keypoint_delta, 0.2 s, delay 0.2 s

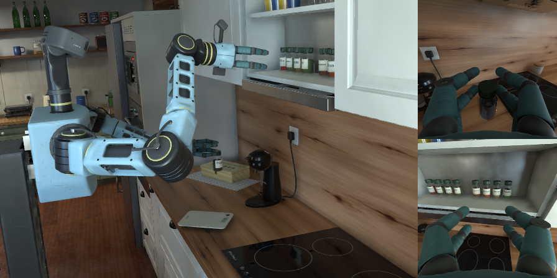R 123 82 1303, 89 17 43, 44 0 -90, 59, tips 19 -38 131, 19 38 131, -19 37 131, -19 -37 131. L -5 472 1874, 99 6 -10, -10 0 -100, 26, tips 19 21 131, 19 -21 131, -19 -23 131, -19 23 131. Camera 1687, -1 22 97, 100 6 0

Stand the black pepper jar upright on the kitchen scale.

R500500500498500503502500495t500499500i500501500m500499500r500501500 L462598534510500543490501552t500500499i500499500m500522492r500478492
